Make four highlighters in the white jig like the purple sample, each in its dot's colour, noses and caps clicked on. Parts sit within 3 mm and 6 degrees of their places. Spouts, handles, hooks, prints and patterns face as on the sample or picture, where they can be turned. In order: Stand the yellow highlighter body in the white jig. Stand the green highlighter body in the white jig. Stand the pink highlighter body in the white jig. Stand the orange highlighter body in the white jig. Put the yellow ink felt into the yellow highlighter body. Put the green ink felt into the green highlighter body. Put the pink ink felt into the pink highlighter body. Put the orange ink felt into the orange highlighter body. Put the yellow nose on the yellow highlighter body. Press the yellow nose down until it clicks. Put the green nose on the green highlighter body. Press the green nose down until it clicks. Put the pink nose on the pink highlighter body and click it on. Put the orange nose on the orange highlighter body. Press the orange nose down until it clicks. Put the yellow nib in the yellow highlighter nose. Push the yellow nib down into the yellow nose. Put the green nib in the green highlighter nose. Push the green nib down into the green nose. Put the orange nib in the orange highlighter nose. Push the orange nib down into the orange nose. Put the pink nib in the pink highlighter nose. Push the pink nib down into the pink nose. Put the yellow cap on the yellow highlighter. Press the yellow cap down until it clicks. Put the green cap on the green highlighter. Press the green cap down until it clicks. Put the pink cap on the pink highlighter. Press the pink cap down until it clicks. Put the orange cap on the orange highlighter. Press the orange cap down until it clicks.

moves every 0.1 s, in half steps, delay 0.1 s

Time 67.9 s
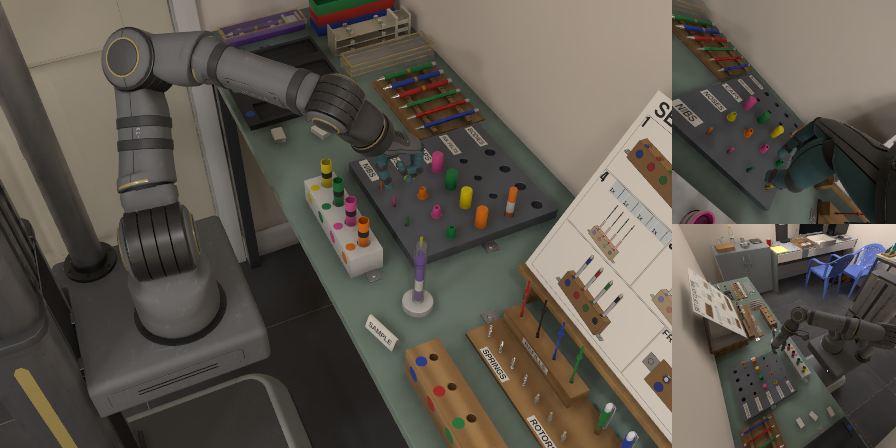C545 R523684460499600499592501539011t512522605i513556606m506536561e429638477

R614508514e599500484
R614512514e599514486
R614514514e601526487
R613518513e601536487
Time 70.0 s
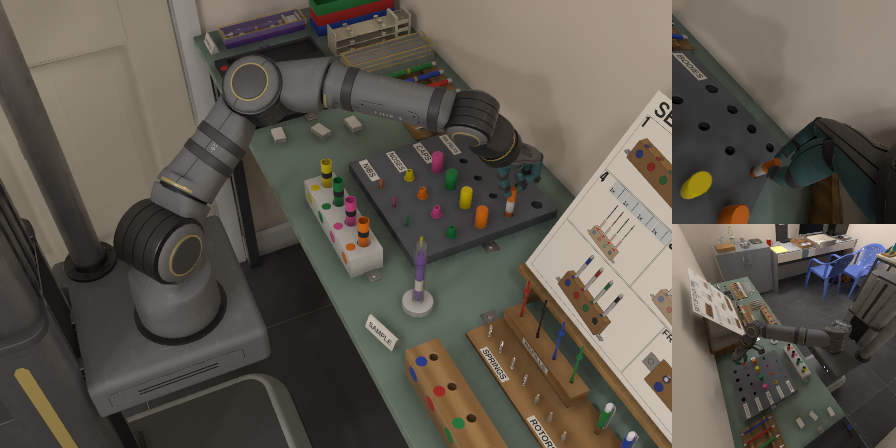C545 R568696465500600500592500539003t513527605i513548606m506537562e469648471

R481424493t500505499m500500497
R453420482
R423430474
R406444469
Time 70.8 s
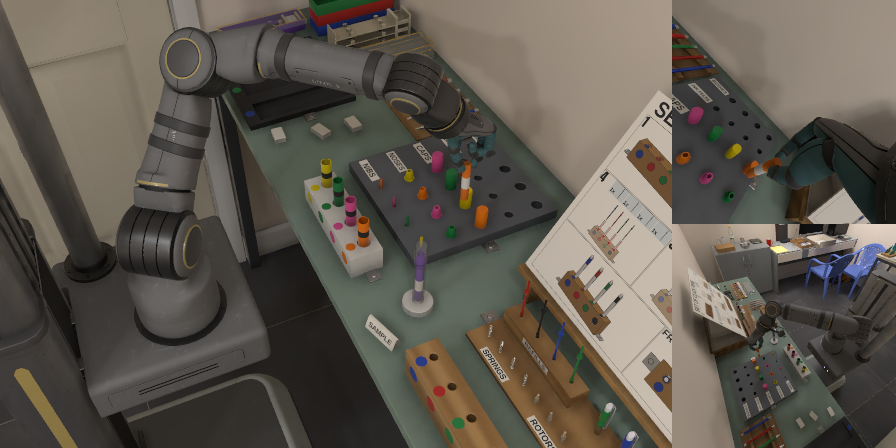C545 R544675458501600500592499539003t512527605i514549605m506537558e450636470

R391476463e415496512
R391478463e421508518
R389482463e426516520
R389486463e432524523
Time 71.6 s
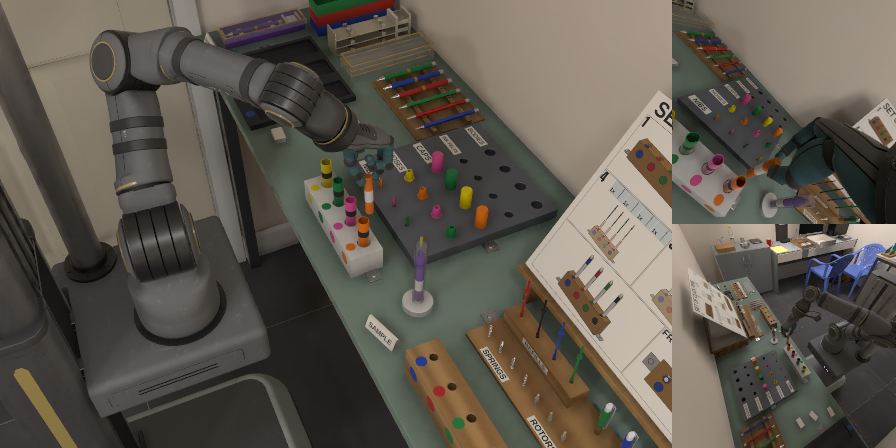C545 R508670446501600500592499539003t512527605i514549605m506537558e423638476

Re499502502
hold
hold
R501506498
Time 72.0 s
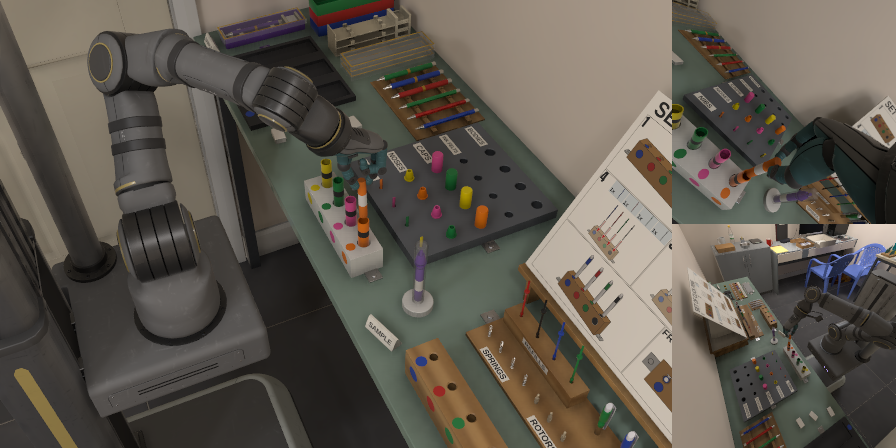C545 R506671446500600500592500539003t513528605i514549605m506537557e421639477

R499514497
R501520498
R501524498
R503538499e498504504
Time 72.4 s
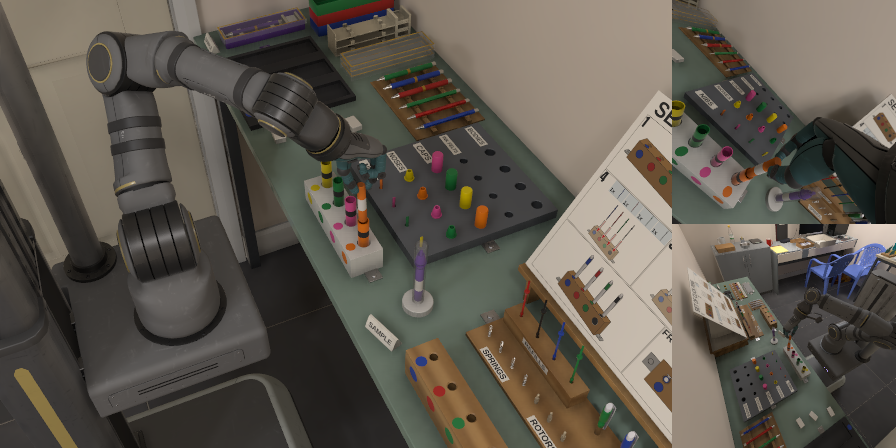C545 R506673445500600500592500539003t513528605i514549605m506537557e421639477

R504552500e498506504
R504564500e498504504
R503568499e499502502
R503554499
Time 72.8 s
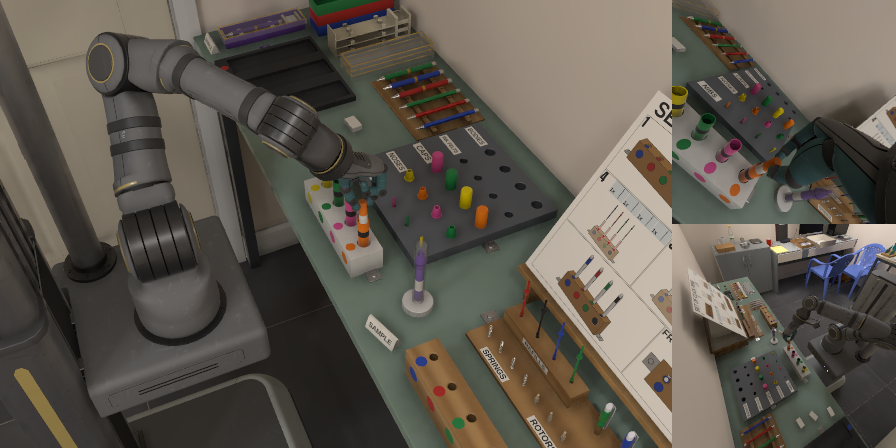C545 R507683445500600500592500539003t513528605i514549605m506537557e420640477

R502534501
R502514501
R501506498
R501502498
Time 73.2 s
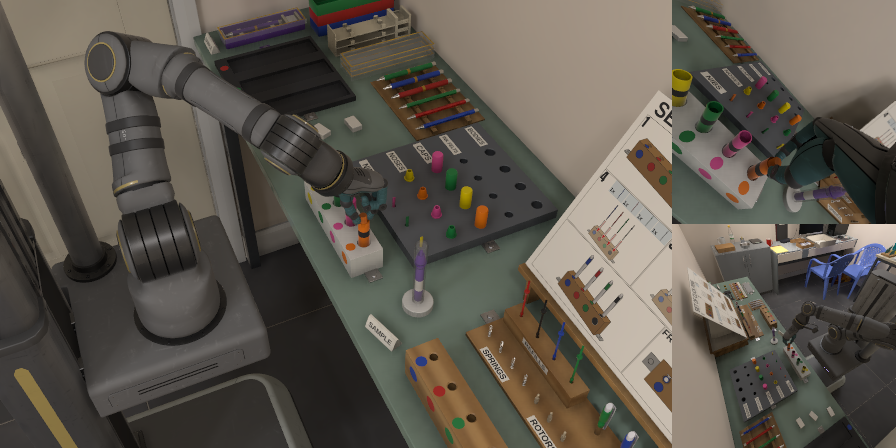C545 R507689446500600500592500539003t513528605i514549605m506537557e420640477

hold
Rt502505499i500496499
Rt501504499i500497499
Rt500501500i500499500
R503498499t499499500i501500500
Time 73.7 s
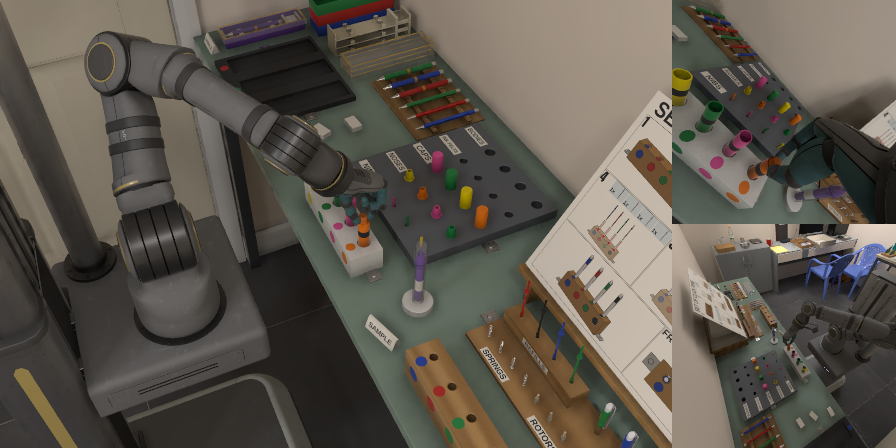C545 R507689446500600500592500539003t514528605i513549605m506537557e420640477

R503496499t499498500i500501500
R504494502t500498500i500502500
R509484518t500498500i500503500
R520476540t500495500i500506500m500500501e498510508
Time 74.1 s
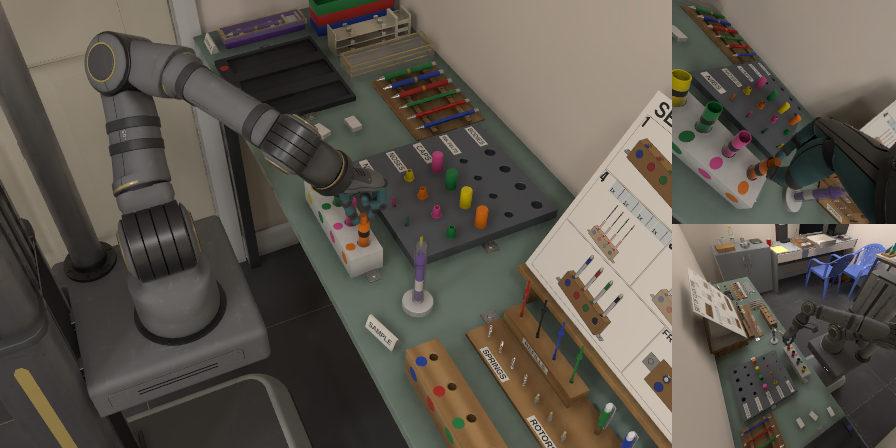C545 R507689446500600500592500539005t513526605i514550606m506537557e420640477

R534486569500498500500t500496500m500500502e498514512
R547508592i499504500e503516515
R551528605m499500504e505518516
R554536609e511518517
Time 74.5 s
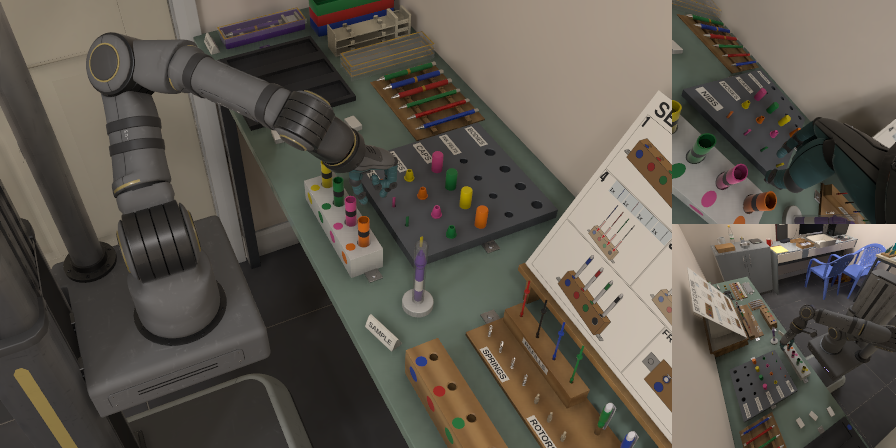C545 R512687457500600499592500540012t513522605i513556606m506537559e420642479

R552542608e517520520
R553546606m500500501e523522521
R550554603e528528524
R547560592e528530524
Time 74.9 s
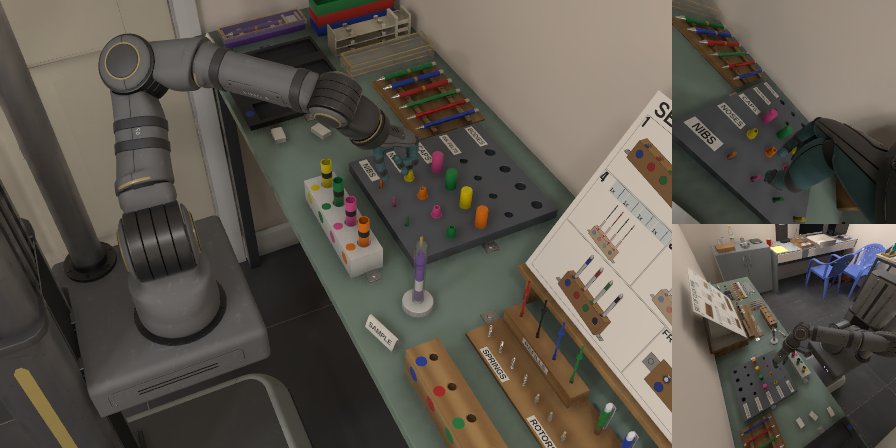C545 R521694476499600499592501540013t513521605i513557606m505537562e423646483

R531562561t500501500e521524520
R515556528e511516513
R504536505
hold
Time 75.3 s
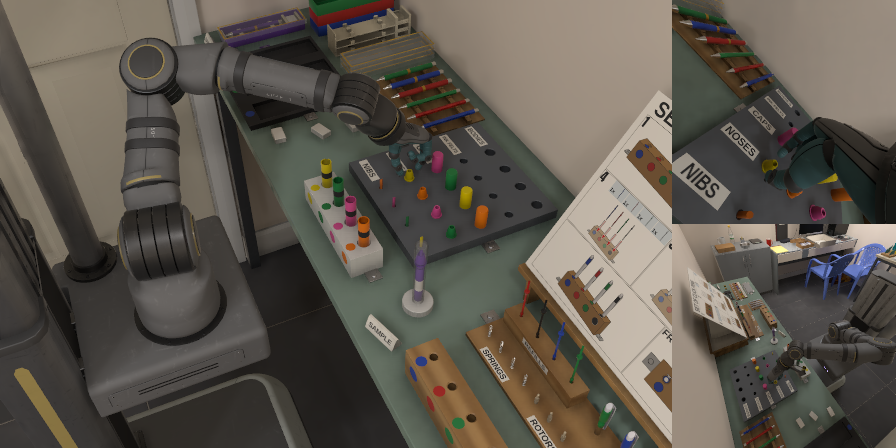C545 R527705489500600500592501540012t513522605i513557606m505537562e428650487

hold
R501500498
hold
Rt500504500i500496500
Rt500506500i500494500
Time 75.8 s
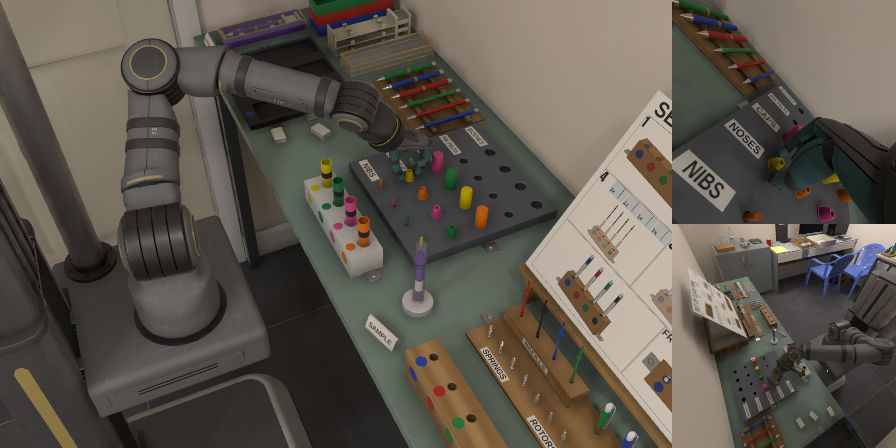C545 R527707489500600500592500540012t513522605i513557606m505537562e428651487

Rt500506500i500494500
Rt500506500i501493500
Rt500502500
Rt500505498i501495498
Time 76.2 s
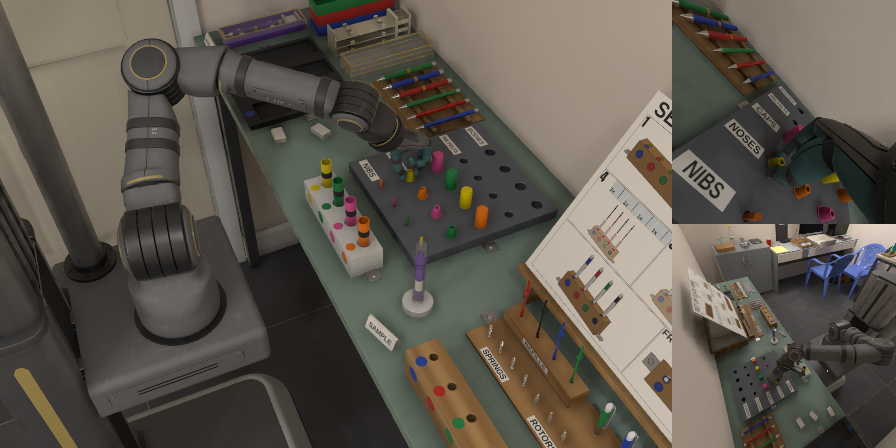C545 R527707489500600500592500540004t513527605i513551606m505537562e428651487

R501494498t501507497i501494497m500500497
R499466497t501509497i501493497
R493436496i501493498
R471424492t500507499m500500497e464488488
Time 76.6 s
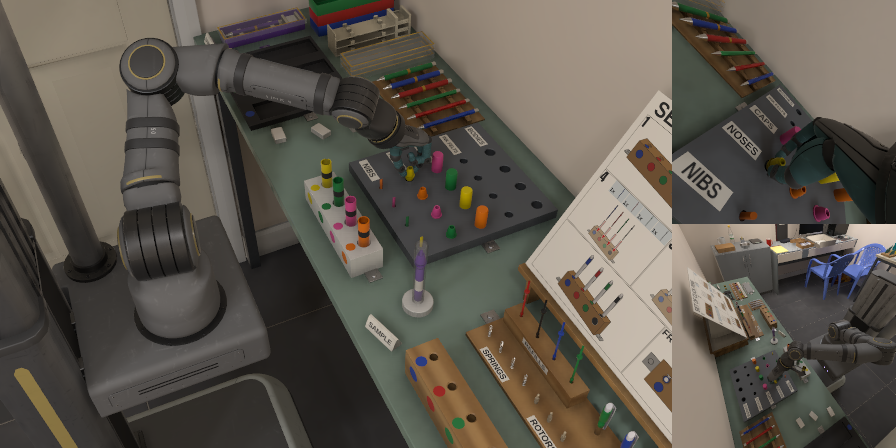C545 R527704489500600500592500540003t513528604i513550605m505537560e428650486

R444430487e442494486
R424442481e425500484
R416448479e419506483
R413454477e418514480
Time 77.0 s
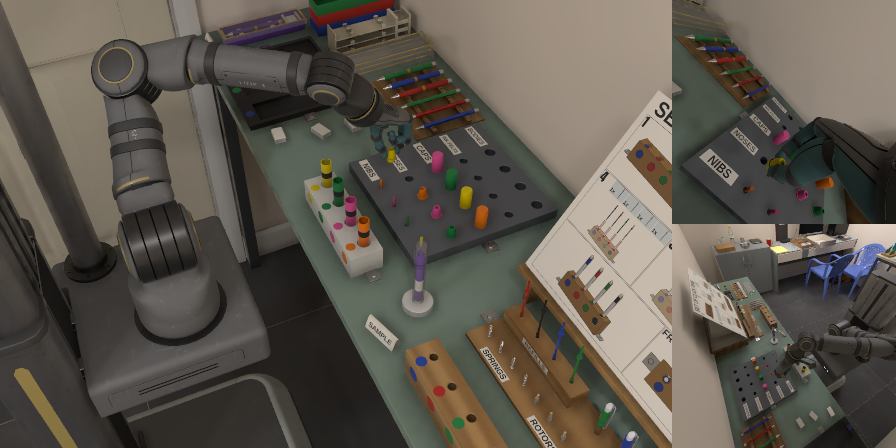C545 R517691487500600500592500540003t512528605i514550606m505537557e418649484

R411458476e418522480
R409464475t501508498e419530478
R411470476i501492498m500500499e425536479
R429488481e444544491
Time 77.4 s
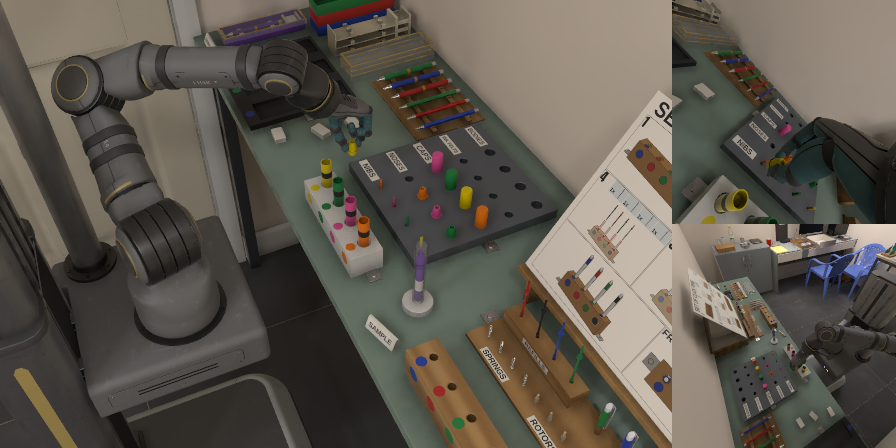C545 R500684483501600500592499540003t513528605i514550606m505537557e403652480

R453504487t502508498e466548505
R477510492m500500499e486534509
Rt502507498i501493498e496518507
Rt501507498
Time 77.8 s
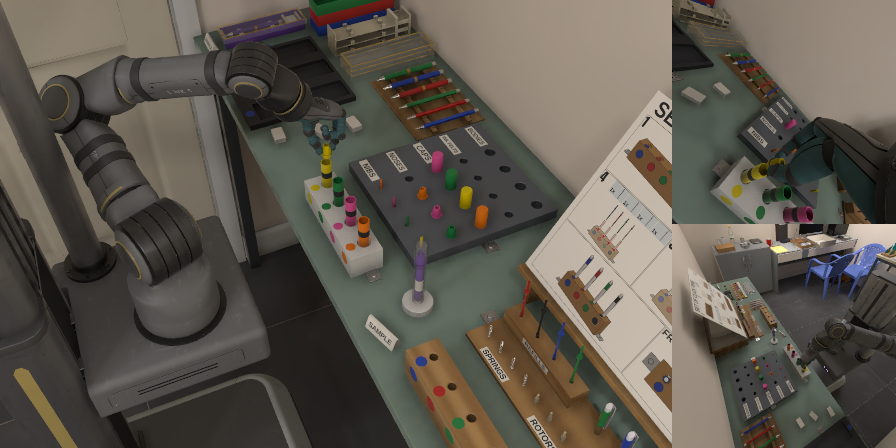C545 R492684480500600500592500540003t513528605i514550606m505537556e395660479

Ri500494498m500500501
hold
hold
R503508499
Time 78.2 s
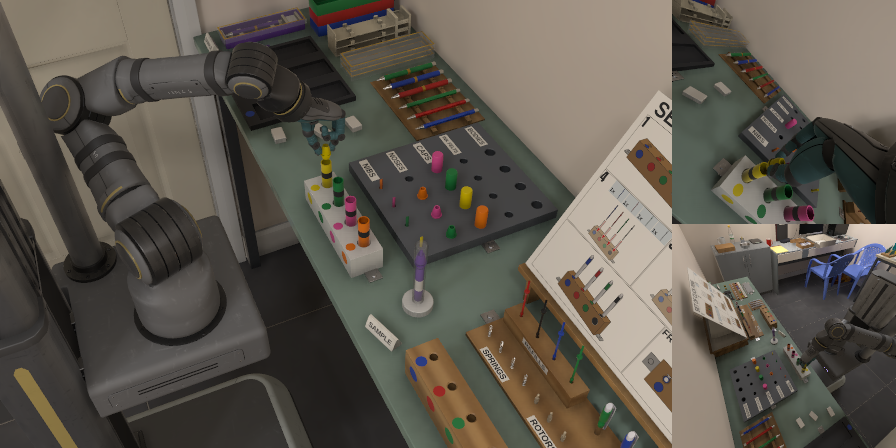C545 R492684480500600500592500540003t514528605i513550606m505537557e396661480

R502518501
R502522501
R500518500
R501514498e499514506
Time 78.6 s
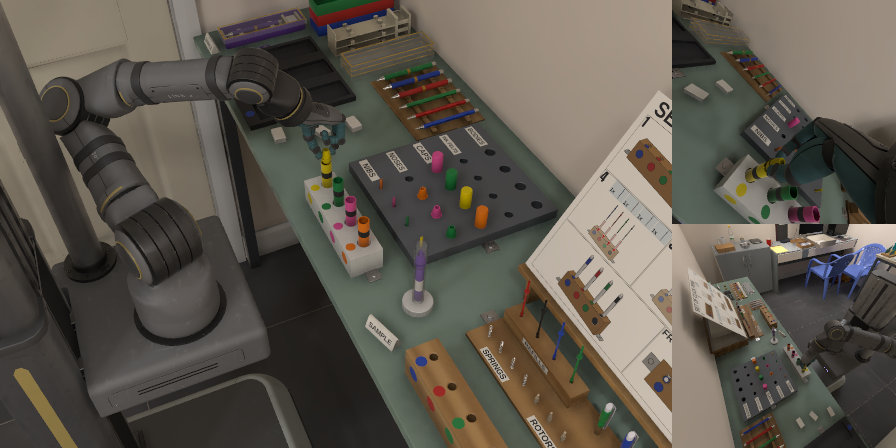C545 R492687481500600500592500540003t514528605i513550606m505537557e395661480

R503512499e502518510
R503508499e503514508
hold
hold
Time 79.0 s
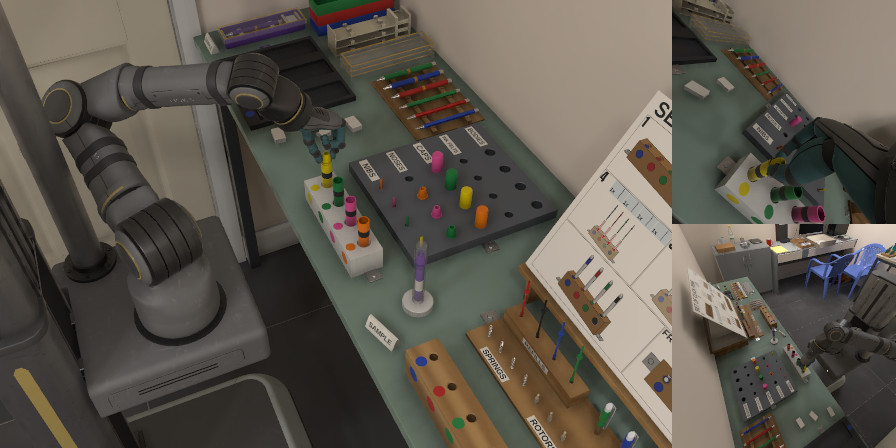C545 R492688481500600500592500540003t514529605i513550606m505537557e395663481

hold
Re507516513
Rt500507498i501493498e513532523
Rt500505499i501494499e517540527
Rt500502500i500498500
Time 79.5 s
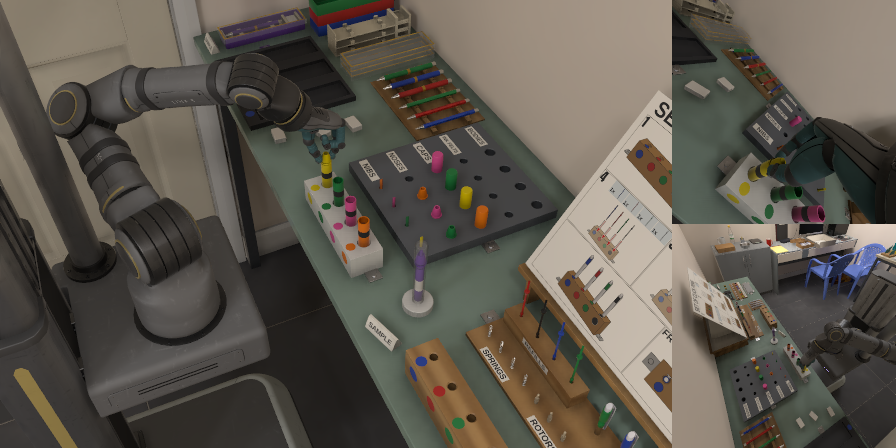C545 R491688481500600500592500540003t513529605i513550606m505537557e396666483

R503500499t500499500i500501500e502500501
R503498499t500499500e494482490
R503494499t500498500i500502500e489478487
R501480498t500497500i499503500e492472485
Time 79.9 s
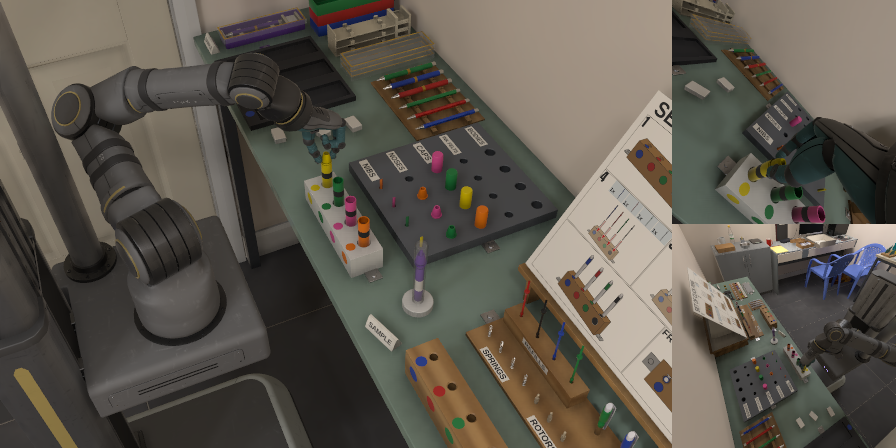C545 R492688481500600500592500540005t513527605i513552606m505537557e397668484

R499466497t500495499i499506499m500500501e496472487
R485470490t500495499i500505499m500500502e488492489
R471486483e484520496
R474502484t500499500i500501500m500500502e487526500
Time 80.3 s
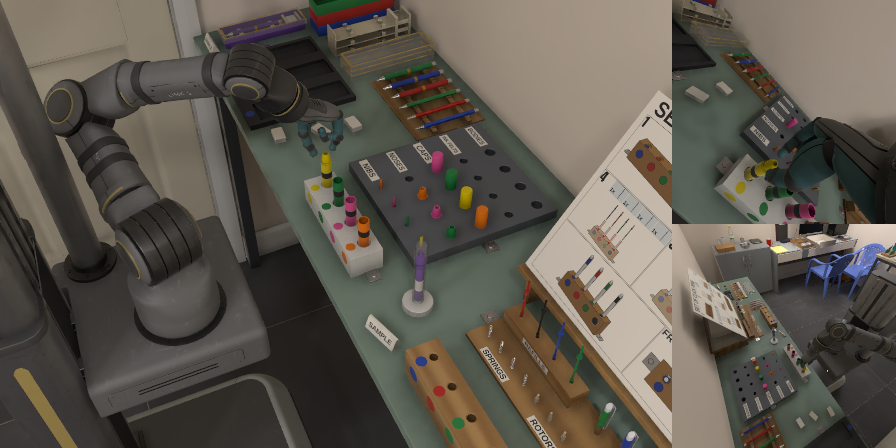C545 R490684480500600500592500540012t513523605i513556605m505537558e396664481

R487512491m500500502e490522502
R499518497e497518505
R501520498m500500502e501520507
R503524499e501518507
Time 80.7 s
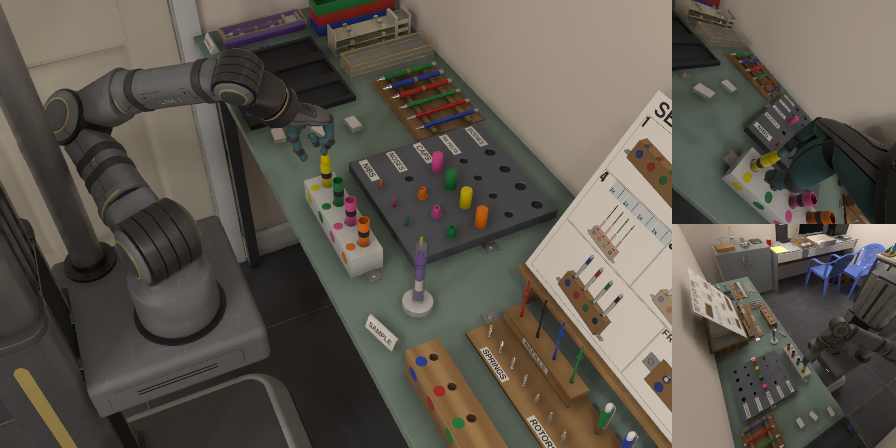C545 R487685478501600500592499540012t513522605i512556605m505537560e394668482

R503526499
Rm500500501
hold
Ri500503502
hold
